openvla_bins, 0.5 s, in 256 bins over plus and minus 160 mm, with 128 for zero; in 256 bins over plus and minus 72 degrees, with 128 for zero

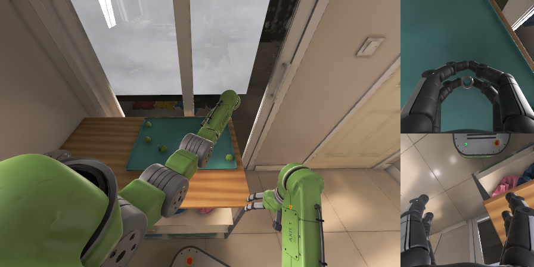R 252 296 554, 0 70 72, -91 -30 29, 126, tips 18 -74 147, 18 74 147, -18 74 147, -18 -74 147. L 27 -44 873, -44 43 79, 49 -63 61, 0, tips 18 7 143, 18 -5 142, -18 -16 146, -18 16 146. Base. Head 25 46. Camera 664, 0 -70 -72

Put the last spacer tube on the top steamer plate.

128 128 128 128 128 128 255 128 128 128 128 128 128 128 128 128 128 128 128 61 119 76 128 128 128 0 128 128 128 128 128 128 128 128 128 128 128 128 128 128 128 128 128
